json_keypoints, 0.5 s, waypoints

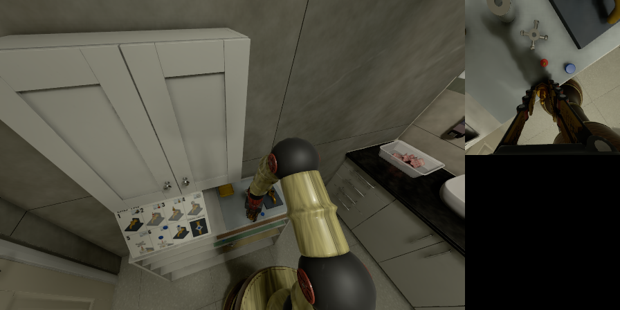R 463 68 38, 0 0 -100, -32 -95 0, 26. Camera 59 191 964, 71 -1 -70, -2 -100 0
{"arm": {"points": [463.3, 68.4, 158.3, 470.4, 90.2, 38.3, 455.8, 46.2, 38.4]}}

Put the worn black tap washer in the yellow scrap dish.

{"arm": {"points": [463.5, 68.4, 157.7, 472.2, 95.4, 37.6, 453.9, 40.9, 37.9]}}
